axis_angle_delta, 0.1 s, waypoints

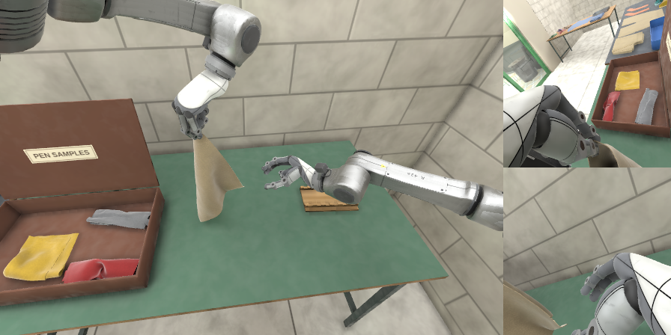R 597 -116 1023, 10 88 -47, 99 -11 0, 49, tips 13 18 134, 25 84 135, 7 83 135, -11 43 71. L 596 71 1204, 11 9 -99, 63 -78 0, 0, tips 17 -43 135, 26 -54 136, 5 -48 134, -11 -46 60. Base. Camera 135 -11 1511, 72 -9 -69, -12 -99 0

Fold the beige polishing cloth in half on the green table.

right position: 0.1 0.7 -0.2; gripper: 4.4; thumb: 0.1 0.4 0.0; index: 0.0 -0.1 0.0; middle: 0.0 -0.1 0.0
left position: 0.1 0.0 0.0; rotation: -0.03 -0.08 -1.00 0.4; thumb: 0.3 -2.3 -1.0; index: -0.3 1.1 -0.5; middle: 0.1 0.7 -0.4; ring: 0.0 0.0 0.0
base: 0.0 0.0 0.0
